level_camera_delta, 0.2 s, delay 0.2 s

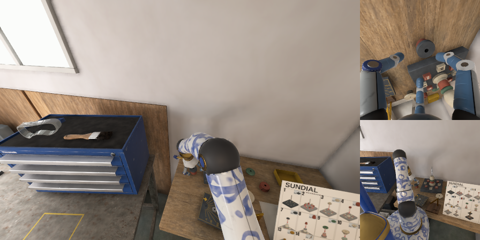R 88 680 515, 27 94 21, 71 -34 61, 75, tips 0 -46 146, 39 23 146, -39 23 146. Base. Camera 771, 0 53 85, 100 0 0

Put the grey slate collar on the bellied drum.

R480507515500505500501t500500500i501501500m500500500 B500500500
